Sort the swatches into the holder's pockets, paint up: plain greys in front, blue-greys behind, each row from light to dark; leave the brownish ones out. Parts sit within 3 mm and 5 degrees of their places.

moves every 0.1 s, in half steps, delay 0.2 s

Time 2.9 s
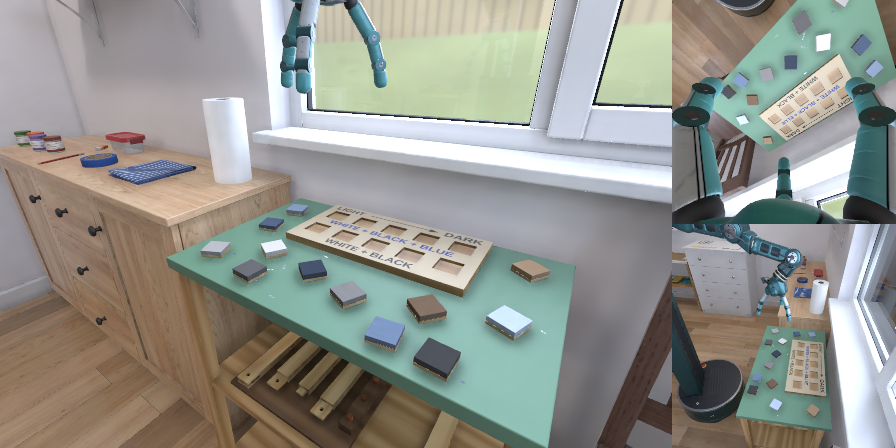C525 R497505382500600500527500596148t500416653i573542653m427542653e454427358

hold
R496510504500494502500t500506500i495497500m505497500
R492526510500482502500t500512500i490494500m510494500
R477550513500470506500t500511500i490494500m510494500
R459568516498460510500t500509500i491495500m509495500
R455568516498460512500t500506500i491495500m509495500e466586507
R460552510498468510500t500505500i491495500m509495500e460604494
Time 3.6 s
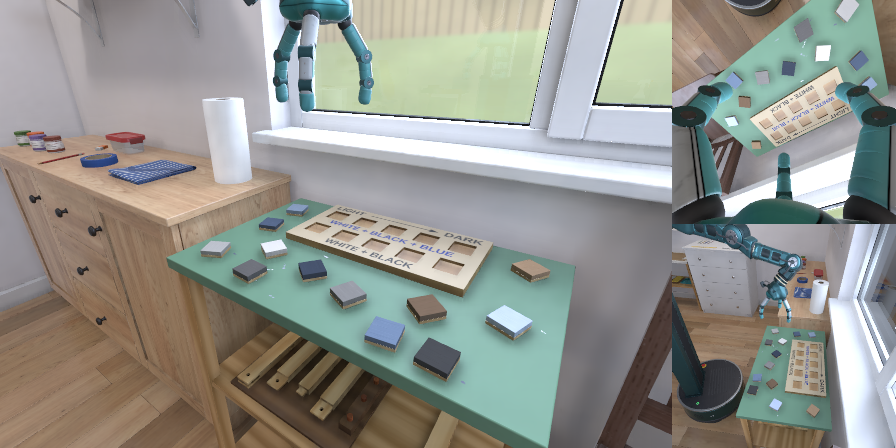C525 R494512384496600499511501599127t500428653i562536653m438536653e452432359

R464542505498476508500t500505500i491495500m509495500
R466538503500478506500t500507500i491495500m509495500
R468538503500478506500t500508500i490494500m510494500
R454550504500468508500t500508500i490494500m510494500
R430568507500450508500t500508500i490494500m510494500
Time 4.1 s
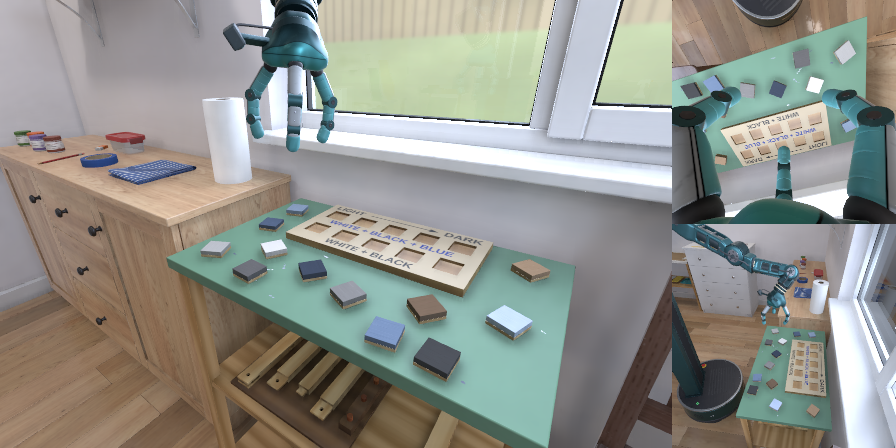C525 R483525386489599496484503599100t500438653i549528653m451528653e444452359

R410584502500434508500t500508500i491495500m509495500
R400582498502428506500t500508500i495497500m505497500
R394576492506424504500t500510500i497498500m504498500
R393568484508420500500t500501499i498499499m502499499
R391558478510416498500t500507498i488493497m512493497
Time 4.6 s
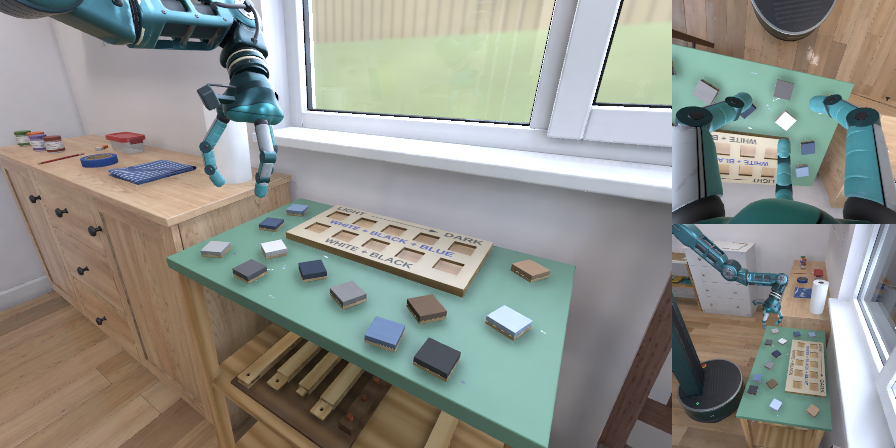C525 R459546386487598488430499571071t500452653i536521653m464521653e419482350

R387552473510414498500t500503500i499500500m501500500
R385548471510414498500t500505501
R383542467512416500500t500503501
R389534466512422500500
R401528464512428500500
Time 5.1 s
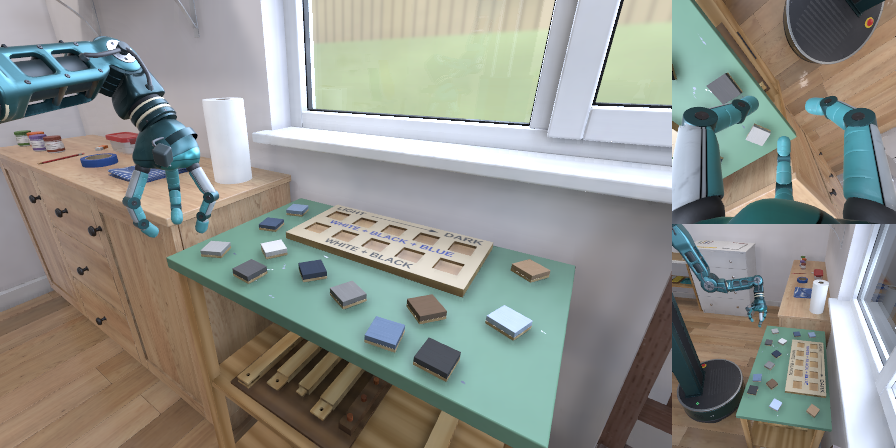C525 R432559380496599490400497508062t500458653i533519652m467519652e399499327

R421518471512440502500
R445508476512454502500
R467502487510472500500
R486502495504488500500
hold
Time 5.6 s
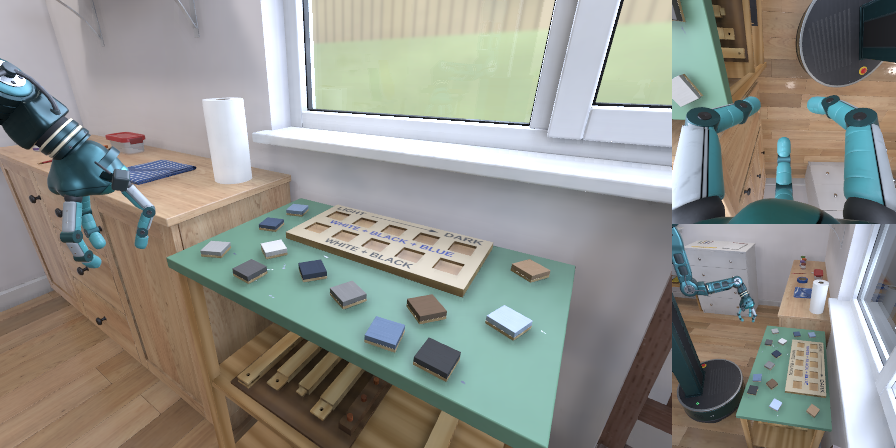C525 R411564372500600499412500453063t500460653i535520653m466520653e390503300

hold
R500500500
B501500498
B502500492
B505500482
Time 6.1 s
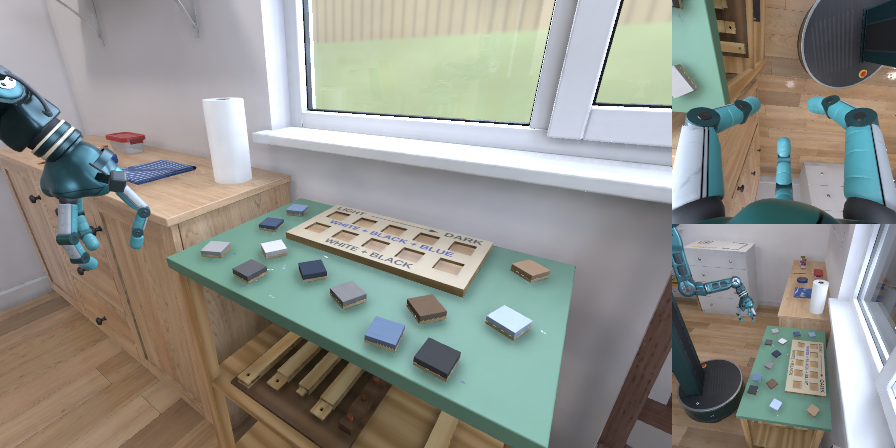C525 R410564372500600500413500451063t500460653i535520653m466520653e390503297

B508500472
B511500464
B513499456
R502500500 B515499447
B517499440
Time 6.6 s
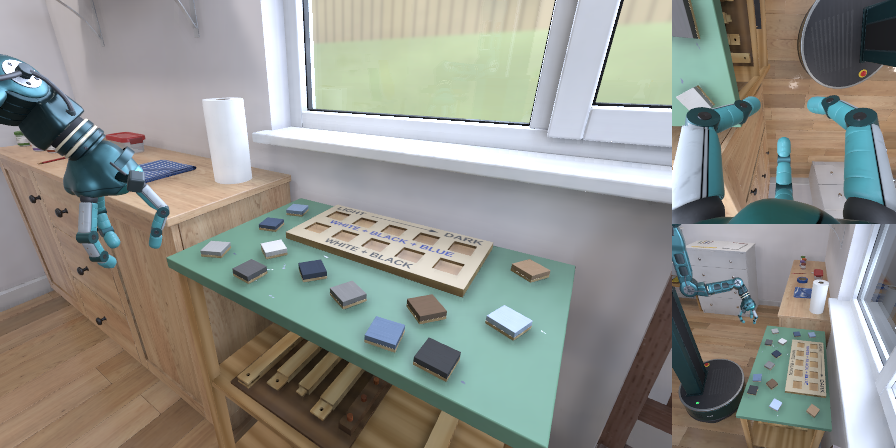C525 R419564373500600500409500459063t500460653i535520653m466520653e392503300

R502500500 B519499435
R502500500 B521499429
B522498425
B523498421
B524498420
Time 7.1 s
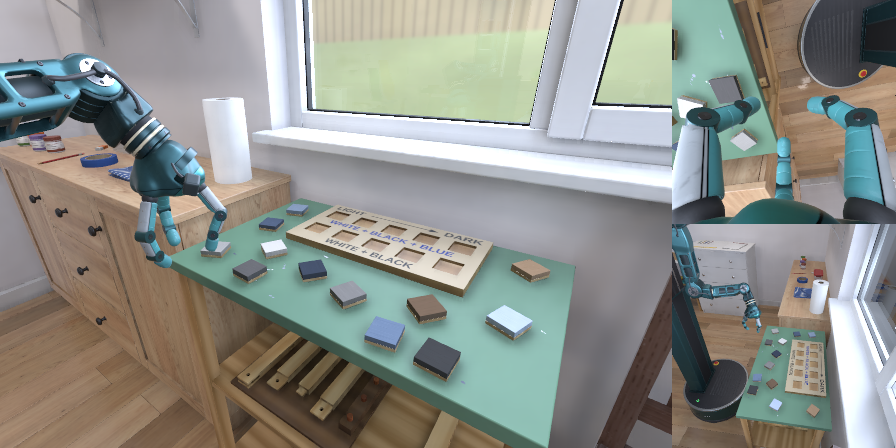C525 R443564371500600500402500482063t500460653i535520653m466520653e399503307

B524498418
B524498417
B524498418
B524498420
B523498423
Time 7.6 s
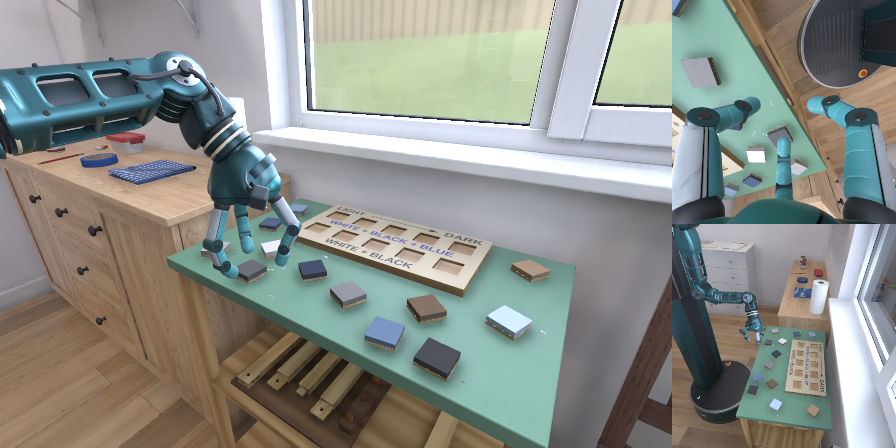C525 R475564360500600500401500515063t500460653i535520653m466520653e413503314

B521498427
B520498432
B518499438
B517499444
B514499451
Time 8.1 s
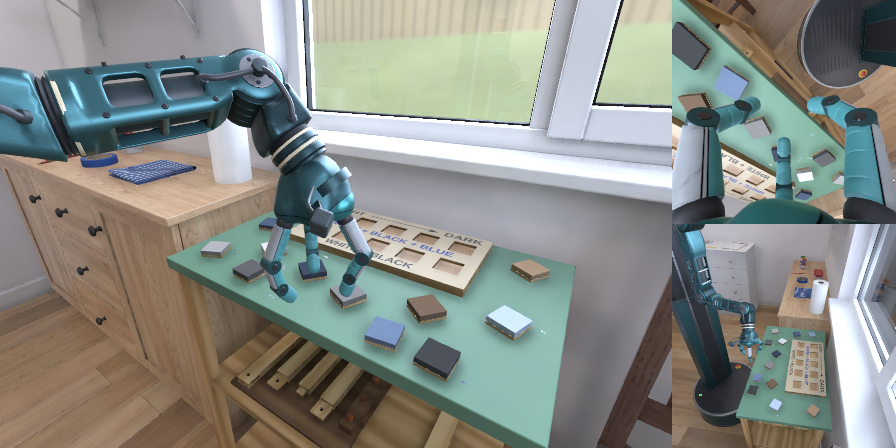C525 R495564345500600500408500539063t500460653i535520653m466520653e423503315

B512499458
B509499467
B507499476
R498500502 B504499486
B502499494
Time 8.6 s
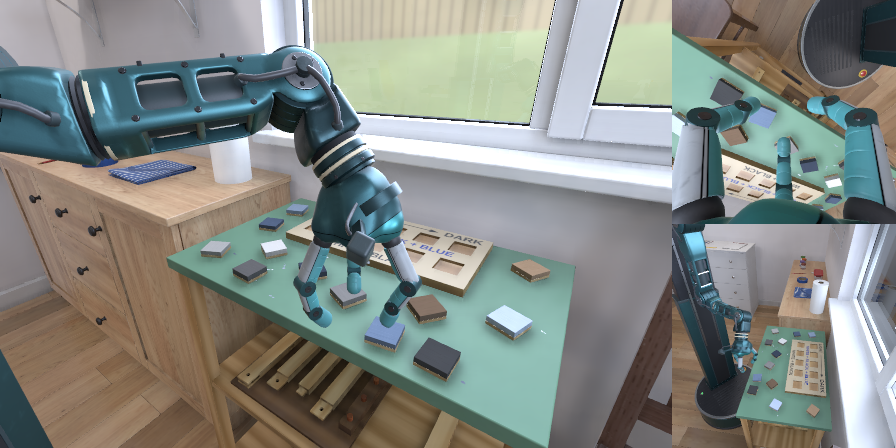C525 R506564333500600500415500553063t500460653i535520653m466520653e431503315

hold
hold
B500500500
hold
Re500506500
R500498500e500514500
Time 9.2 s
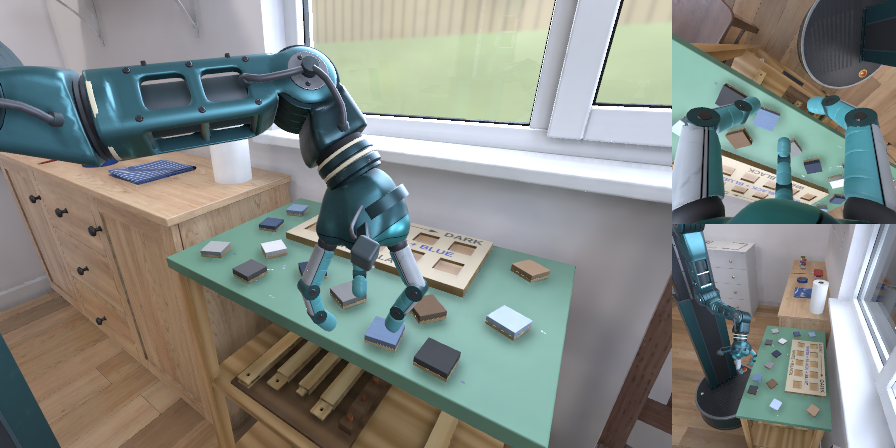C525 R507564332500600500416500554063t500460653i535520653m466520653e432503315

Re500518500
Re500520500
Re500524500
Re502530500
Re502532502
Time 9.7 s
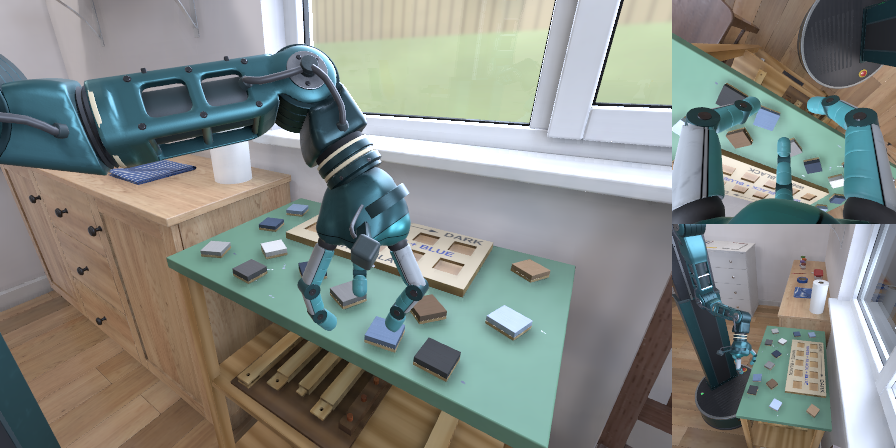C525 R507564332500600500416500555063t500460653i535520653m466520653e432506315

Re504536502
Re506538502
Re506540502
Re508540504
Re510542504
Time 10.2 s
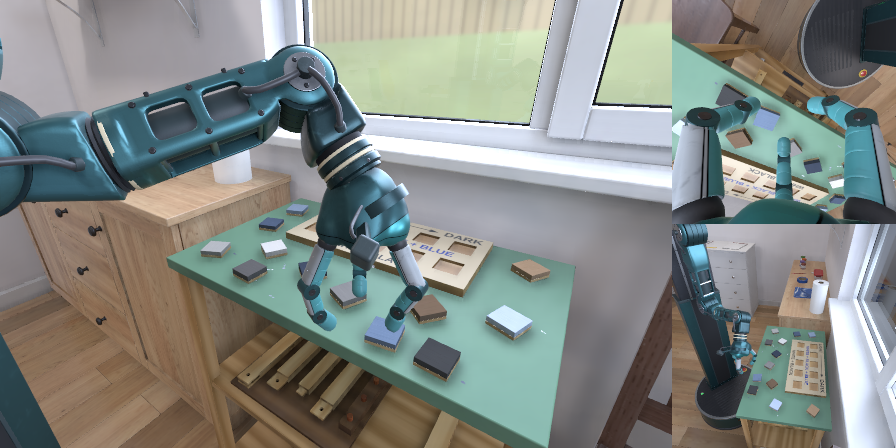C525 R507564332500600500416500555063t500460653i535520653m466520653e433517315

Re512544504
Re514544507
Re516542507
Re516542507
Re518542509
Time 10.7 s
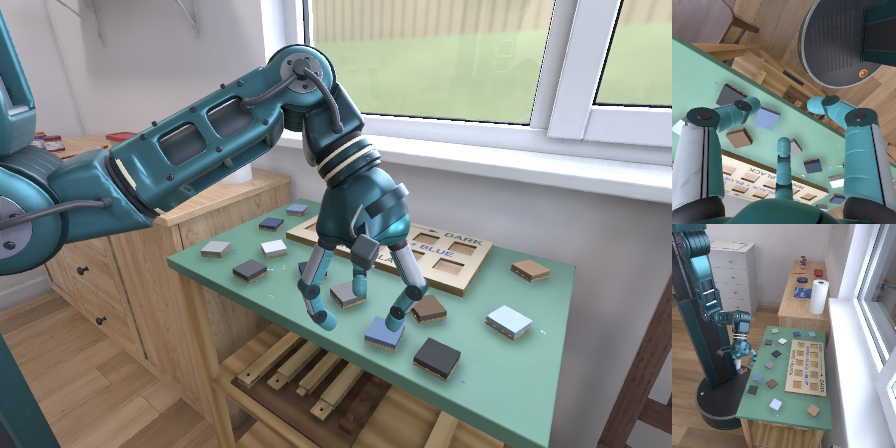C525 R507564332500600500416500554063t500460653i535520653m466520653e435527316

Re520542509
Re522542509
Re524542511
Re524542511
Re524538511
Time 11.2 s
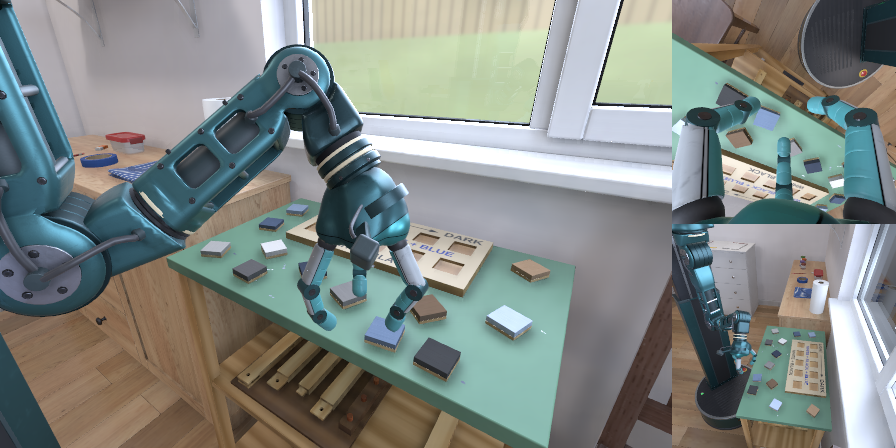C525 R507564332500600500416500554063t500460653i535520653m466520653e440540319

Re522532509
R500502500e518526509
Re516520507
Re514516507
hold
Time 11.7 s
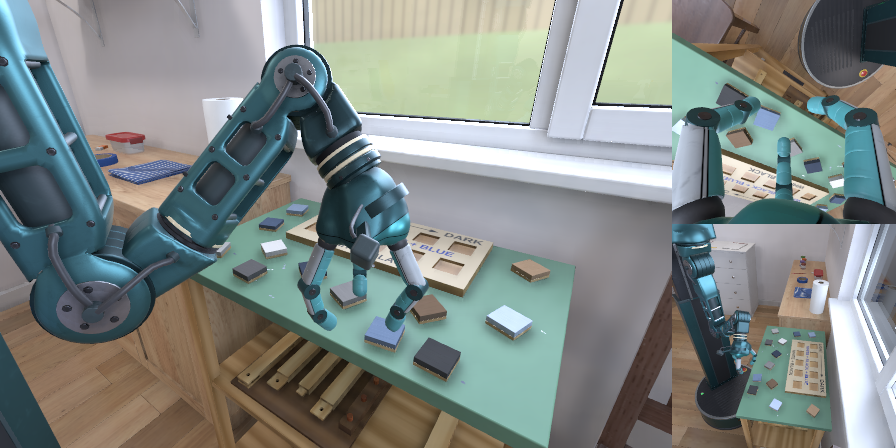C525 R507564332500600500416500554063t500460653i535520653m466520653e445547321

Re506508502
hold
hold
hold
hold
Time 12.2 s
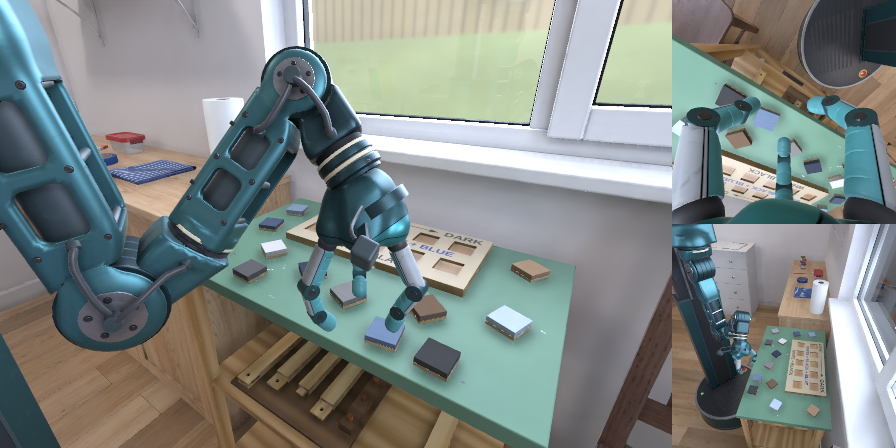C525 R507564332500600500416500554063t500460653i535520653m466520653e447550322

R494504512500498500500
R487506525500496500500
R476508547500492500500
R467512567500488500500
R459516584500486500500
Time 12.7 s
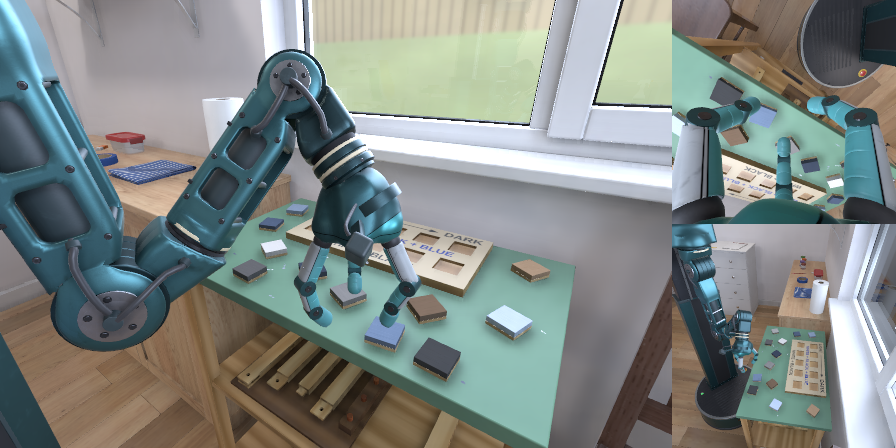C525 R505565336500600500415500553063t500460653i535520653m466520653e446550322

R454518596500484500500
R452518600502482502500
R450518600502482502500
R450518602502482502500
R450518602502482500500
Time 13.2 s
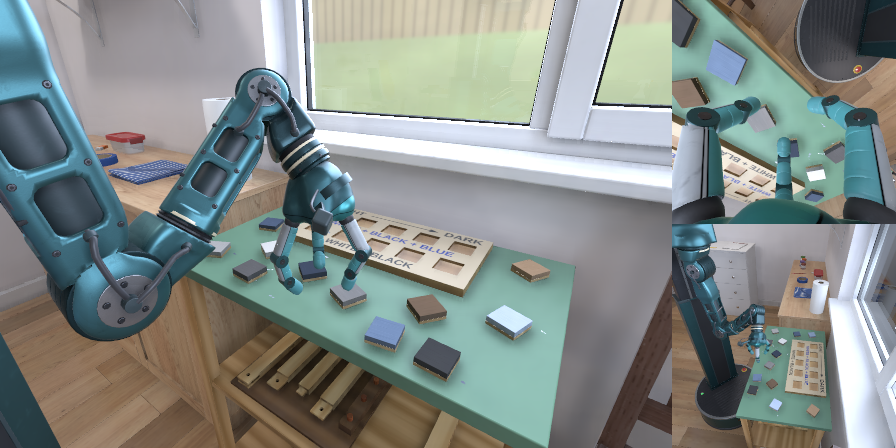C525 R493569359500600499408501540063t500460653i535520653m466520653e443550325

R452516602502482500500
R452516602502482502500
R452512602502482502500
R452510600502482502500
R456514590502484502500
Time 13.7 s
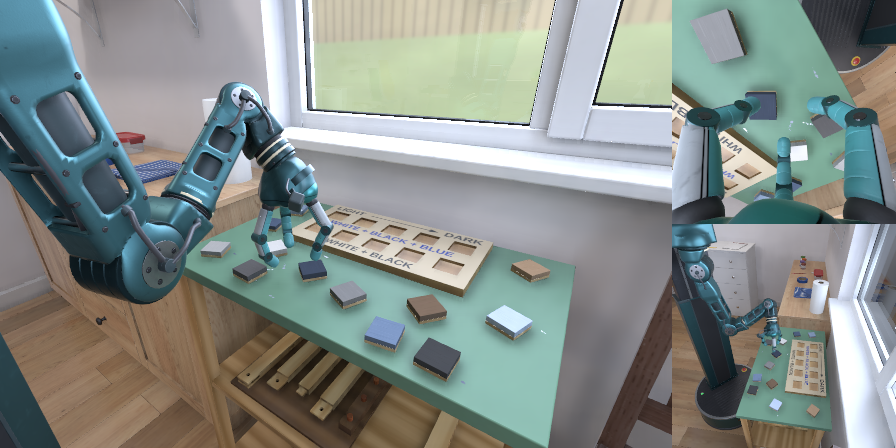C525 R479574389501600499403501522063t500460653i535520653m466520653e443548339

R463518577502488502500
R472514555502490500500
R483508533502494500500
R493504516
hold
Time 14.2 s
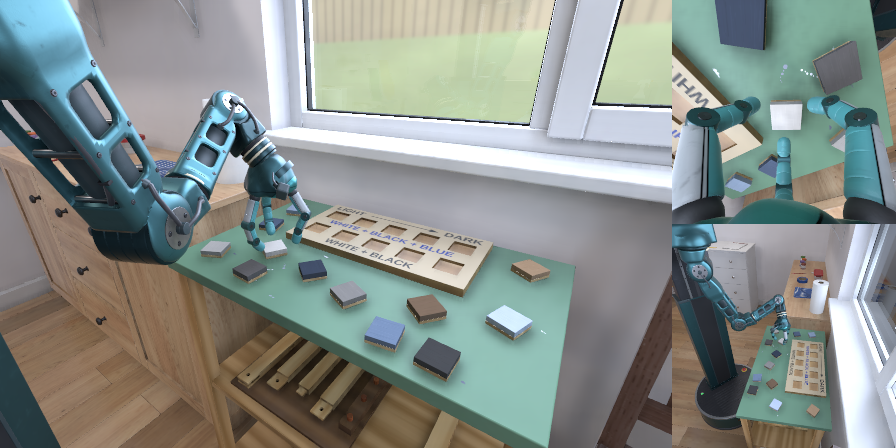C525 R470577407500600499401500512063t500460653i535520653m466520653e442545349

hold
hold
R496508500
R494516502
R496522502
R498522500
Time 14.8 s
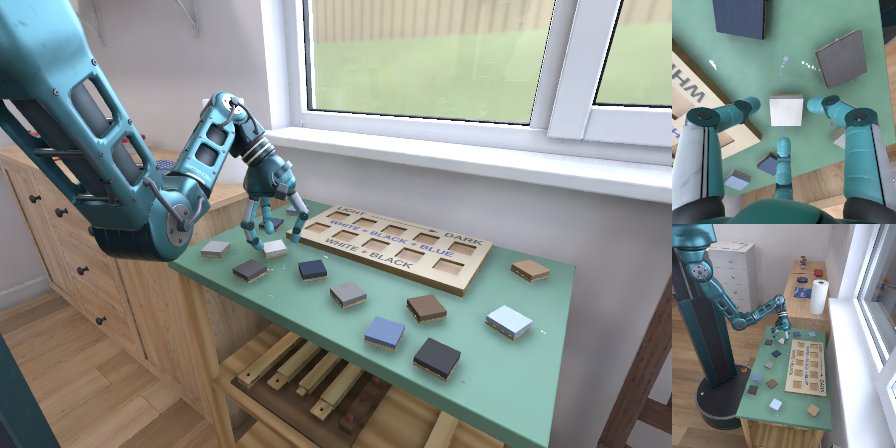C525 R469579408500600500401500512063t500460653i535520653m466520653e441545349

R500516498
R500510500
hold
hold
hold
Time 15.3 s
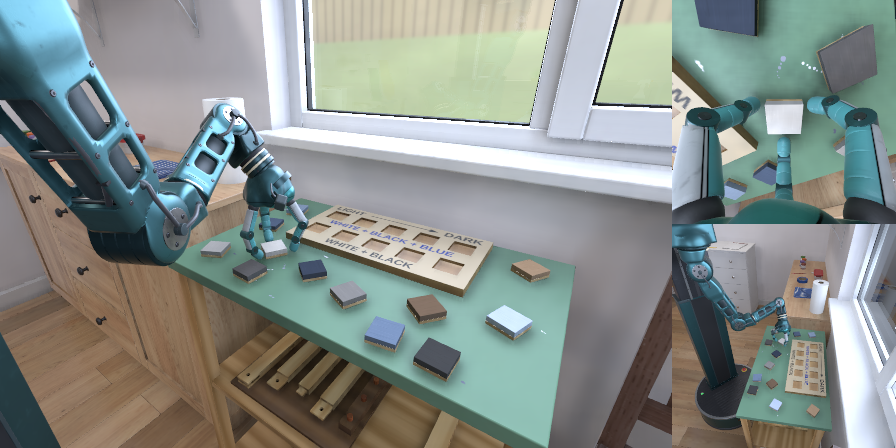C525 R469583408500600500401500512063t500460653i535520653m466520653e441545348

Rt500506500i495497500m505497500
Rt500512500i490494500m510494500
Rt500502499i498499499m502499499
Rt500505498i493496498m507496498
hold
hold
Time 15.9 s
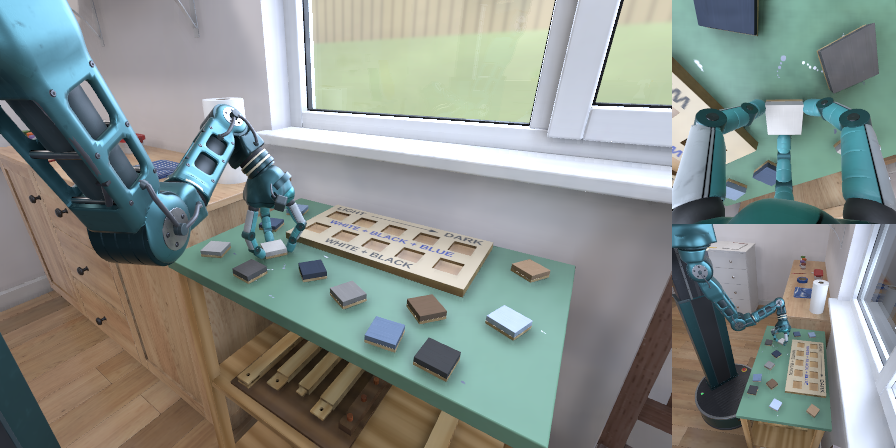C525 R469583408500600500401500512050t500467653i530517653m472516653e441545348

R500494500
R500482498
R504470502500498500500
R510462508500494500500
R517462517500488500500
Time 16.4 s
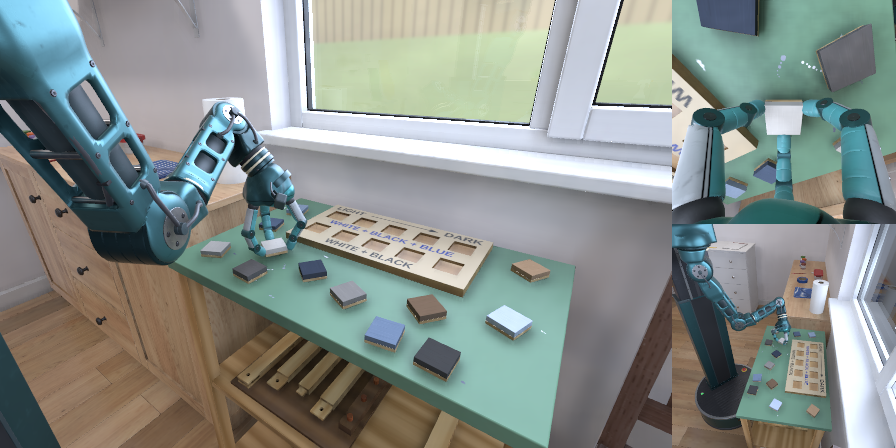C525 R469581408500600500401500512047t500467652i528516652m475515651e441545348

R529470527500480500500
R539480538500472500500
R546490546500468500500
R550500550500464500500
R552504550500464500500
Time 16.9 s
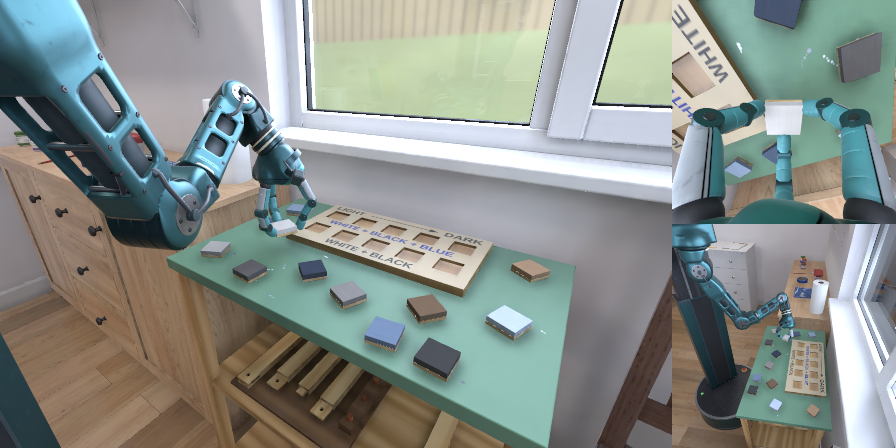C525 R474573413500600500400500497047t500467652i528516652m475515651e444542354

R548508546502466498500
R542510540502470498500
R533512531502476500500
R523510521502484500500
R512510512502492500500
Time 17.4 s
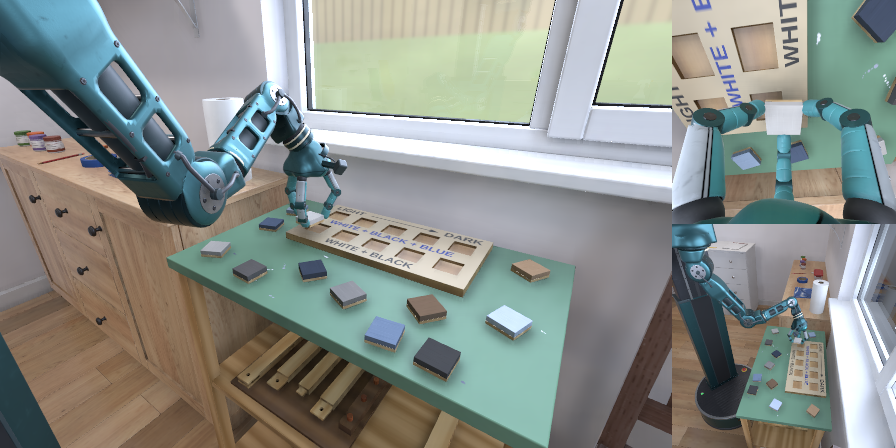C525 R487574426500600499406500467047t500467652i528516652m475515651e451537361

R504512504
R500510500
R500506498
Ri496496499
Ri496496499
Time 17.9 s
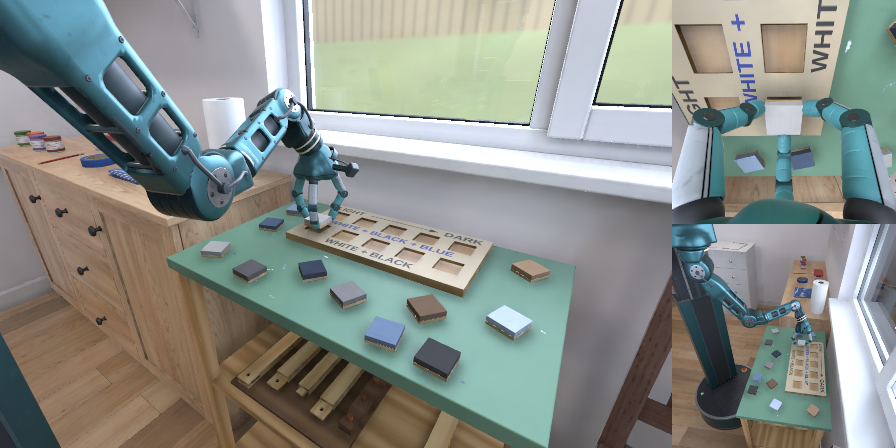C525 R490577429500600500409500460047t500467652i528516652m475515651e453536362

Ri496496499
R498500500500498500500i496496498
Ri496496498
R498504500500498500500i496496498
R500506500i496496499
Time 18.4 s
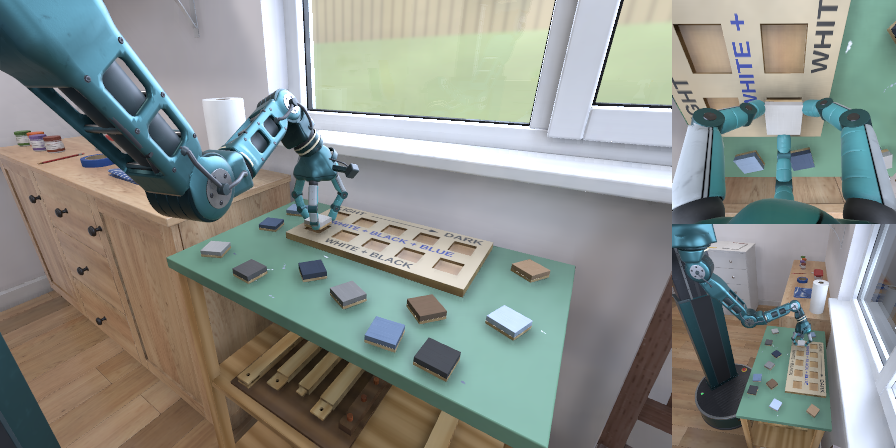C525 R490578429500600500409500459047t500467652i528516652m475515651e453536362

R500510500i496496499m502498499
R500510500i496496499m502498499
R500510500i496495499m501498500
R500504500i496495499
Ri496495499m501498500
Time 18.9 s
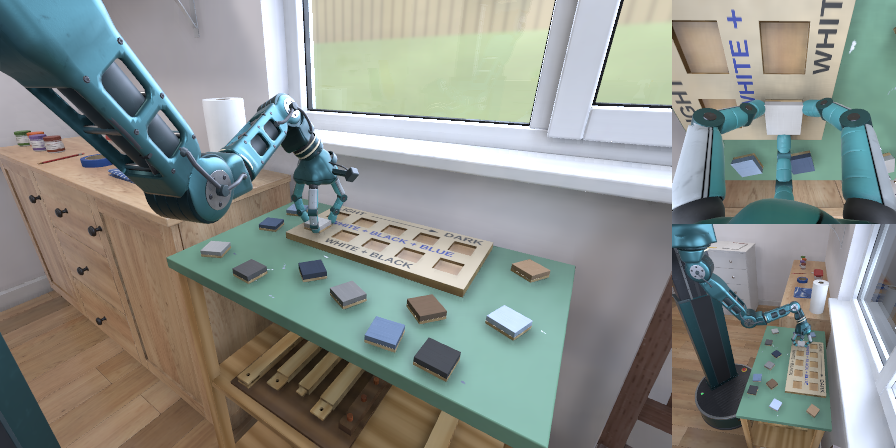C525 R490580429500600500409500458047t500467652i528516652m475515651e452537362

Ri496495498m502498499
Ri496495498m502498499
R500500500t500502500i498498500m501499500
R500502500t500501500i500500501m500500501
Rt500499500i501500500m499501500
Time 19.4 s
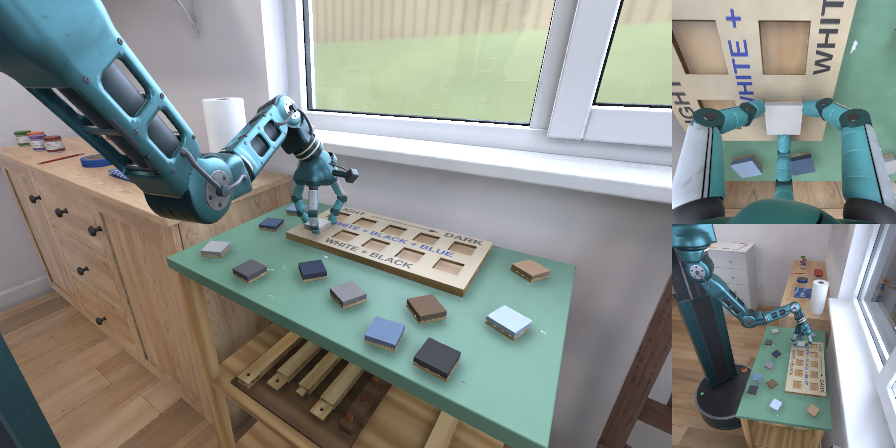C525 R490580429500600500409500458047t500467652i528516652m475515652e452537361

Rt500498500i502501500m498501500
R500498500t500498500i503501500m498501500
R500492500t500497500i503502500m497502500
R500482500t500495500i505503500m493504500
R500472500t500496500
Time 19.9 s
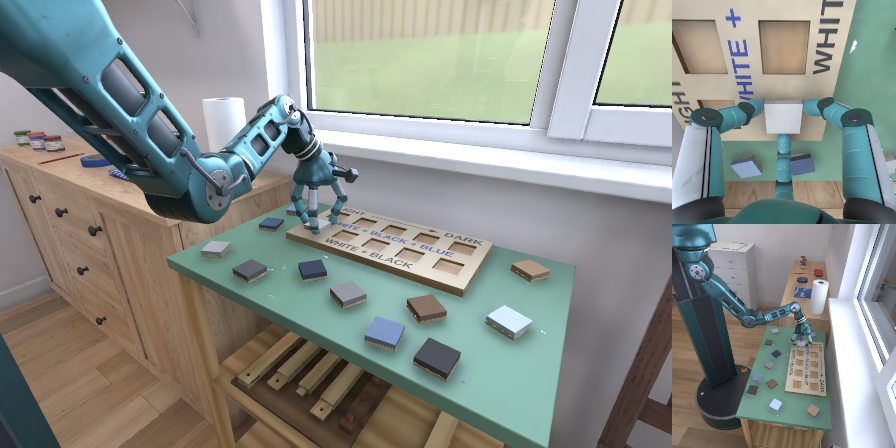C525 R490579429500600500409500458052t500464652i531518652m472516652e452537362

R494470496500498500500m495503500
R484474493500496500500
R467482487500492500500
R447492480498486500500
R425498471498482500500
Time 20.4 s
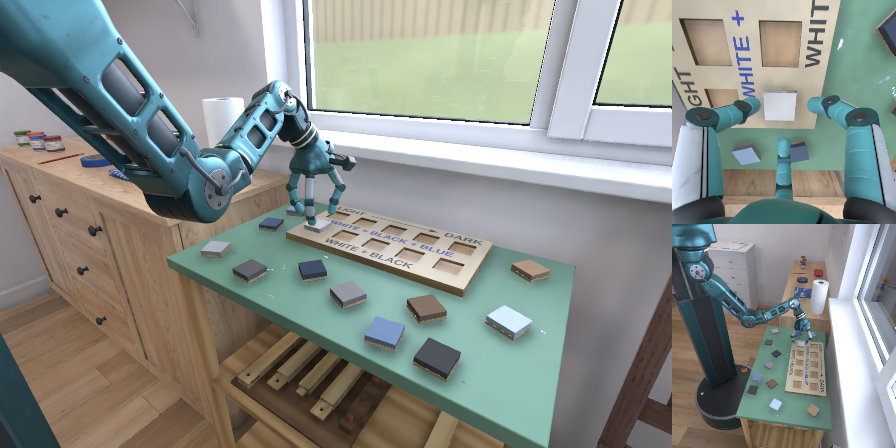C525 R488573428500600500410500457063t500460652i535520652m466520652e452537362

R411500466500480500500
R405500464500478500500
R405502462500476500500
R403504462498476502500
R403506462498476502500
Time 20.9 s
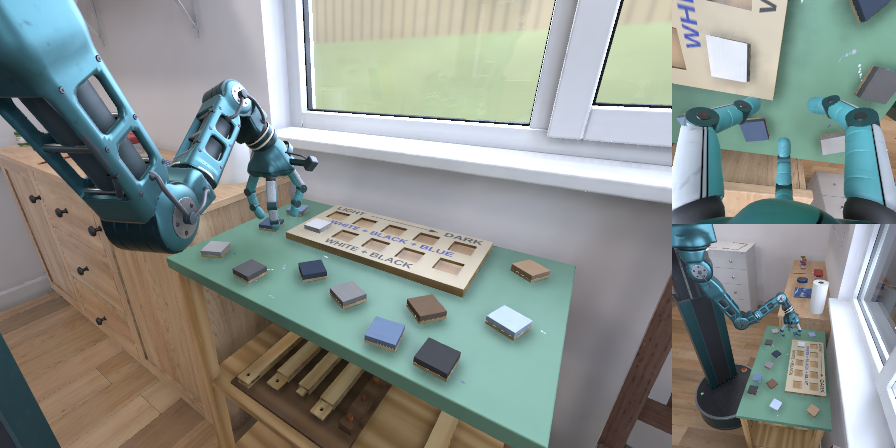C525 R466572420501600500419501441063t500460652i535520652m465520652e443543352

R409512464500478502500
R421518469500480502500
R439518478500484502500
R459514484500490502500
R476510491498494500500
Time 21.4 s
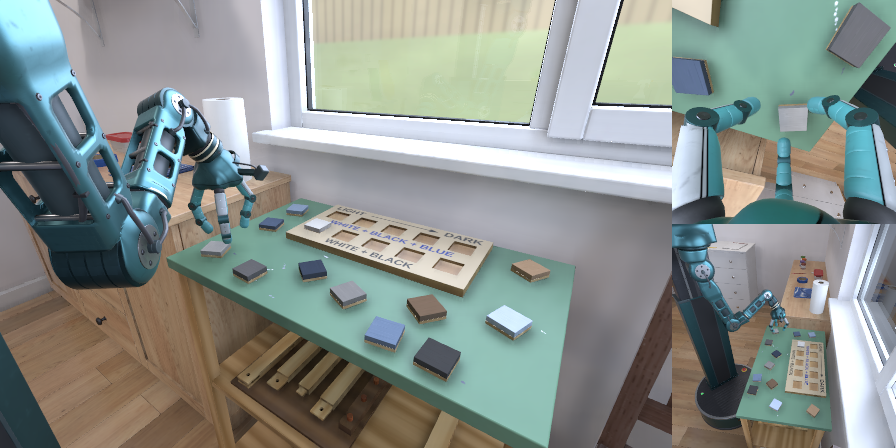C525 R442576410501600500434501425063t500460652i535520652m465520652e434548338

hold
R498502500500500502500
R500500500
hold
R500504500
